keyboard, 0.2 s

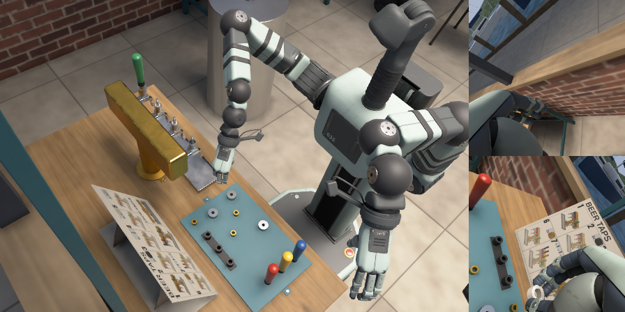R 38 1007 636, 0 100 -1, -32 0 -95, 12, tips 13 28 104, 20 52 106, 5 52 105, -8 34 51. L 271 694 246, -1 100 0, 8 0 100, 81, tips 13 10 103, 18 -89 104, 3 -89 105, -11 -90 102. Base. Camera 1237, 5 81 58, 100 -7 0

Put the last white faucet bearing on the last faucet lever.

R> a25 r26 w28 q2 x12
